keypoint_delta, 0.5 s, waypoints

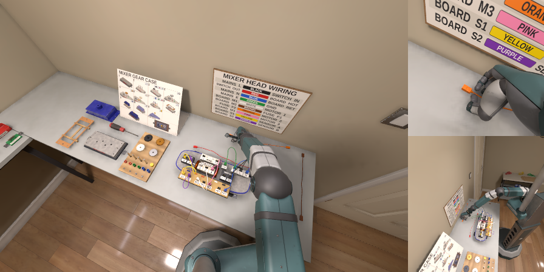R 185 857 524, -27 95 14, 46 0 89, 5, tips 18 33 106, 18 61 108, 7 44 74. Base. Head 82 58. Camera 855, 0 85 53, 100 0 0

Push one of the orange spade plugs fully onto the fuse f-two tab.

R497502503502500503498501495t500505500i500495500m500500500 B500500500
